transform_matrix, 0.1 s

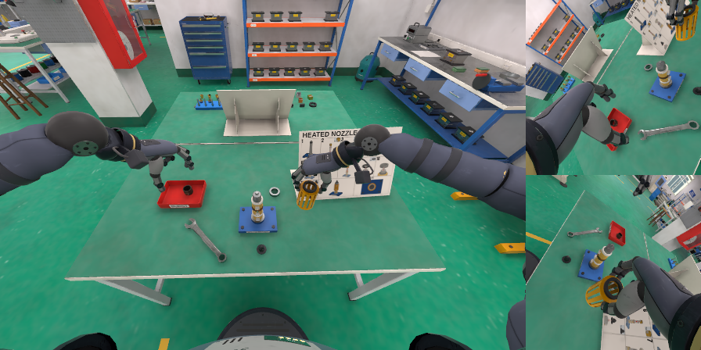R 486 -146 228, 0 1 -100, 26 97 1, 50, tips 15 13 124, 23 78 125, 6 78 125, -10 42 56, -22 41 51. L 466 239 309, 0 0 -100, -87 49 0, 80, tips 15 1 125, 24 -94 126, 6 -94 125, -10 -41 67, -21 -39 60. Base. Head 0 48. Camera 129 0 685, 67 0 -74, 0 -100 0
right matrix: -0.966 0.257 -0.004 0.486 0.257 0.966 0.008 -0.146 0.006 0.006 -1.000 0.228; gripper: 0.050; thumb: 0.015 0.013 0.124; index: 0.023 0.078 0.125; middle: 0.006 0.078 0.125; ring: -0.010 0.042 0.056; little: -0.022 0.041 0.051
left matrix: -0.494 -0.870 -0.002 0.466 -0.870 0.494 0.001 0.239 0.000 0.003 -1.000 0.309; gripper: 0.080; thumb: 0.015 0.001 0.125; index: 0.024 -0.094 0.126; middle: 0.006 -0.094 0.125; ring: -0.010 -0.041 0.067; little: -0.021 -0.039 0.060
base: 0.000 0.000 0.000
head: 0.001 0.837

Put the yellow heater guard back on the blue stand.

right matrix: -0.967 0.256 -0.009 0.486 0.256 0.967 0.007 -0.139 0.011 0.005 -1.000 0.268; gripper: 0.035; thumb: 0.017 0.043 0.118; index: 0.022 0.062 0.122; middle: 0.005 0.063 0.121; ring: -0.011 0.042 0.056; little: -0.021 0.041 0.052
left matrix: -0.494 -0.870 -0.002 0.466 -0.870 0.494 0.001 0.239 0.000 0.002 -1.000 0.309; middle: 0.006 -0.095 0.125; little: -0.021 -0.039 0.059
